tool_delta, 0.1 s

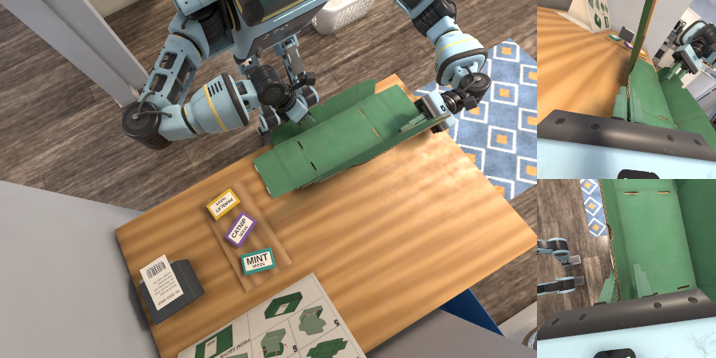R 68 683 374, 53 85 2, 48 -28 -83, 25. L 344 677 320, -86 17 -48, -51 -24 83, 2. Base. Camera 1581, -8 96 26, 100 8 0

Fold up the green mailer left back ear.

R499501501499500500498 L497499500500499499498 B500500500
